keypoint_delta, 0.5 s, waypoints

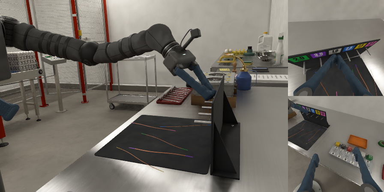R -245 107 336, 76 65 2, 17 -17 -97, 124. L 179 166 636, 52 67 -53, -71 0 -70, 0. Camera 299, -1 25 97, 100 5 0

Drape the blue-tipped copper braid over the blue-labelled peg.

L500500500486500487514500513
